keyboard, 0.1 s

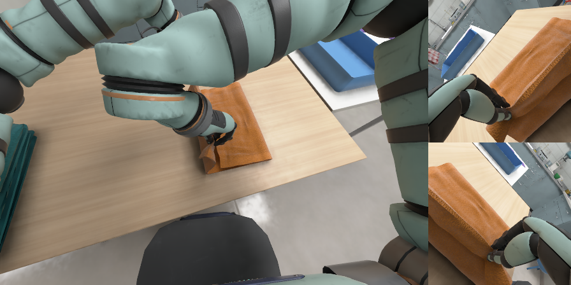R 9 292 150, -10 100 -2, 97 10 24, 0, tips 14 31 105, 18 42 106, 4 42 105. L -40 292 349, -9 100 -3, -97 -10 -24, 0, tips 12 -30 106, 18 -42 105, 3 -41 106. Base. Head -6 46. Camera 390, 3 90 44, 100 -3 0

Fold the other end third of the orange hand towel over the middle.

R> d7 f1 w2 j1 L> d8 f2 w2
